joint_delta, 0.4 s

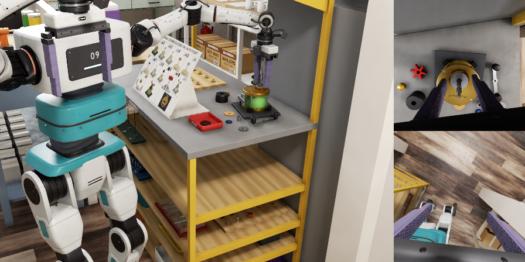R joints 130 43 -89 94 -56 115 -121, 385 -214 390, 0 0 -100, 0 -100 0, 128. L joints 36 103 -48 65 -76 85 -145, 264 729 127, -1 0 -100, 94 -35 0, 58. Torso joints 391. Base. Camera 1231 -768 727, -60 68 -43, 75 67 1

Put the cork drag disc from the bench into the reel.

L505492632470433622497500 B500500500
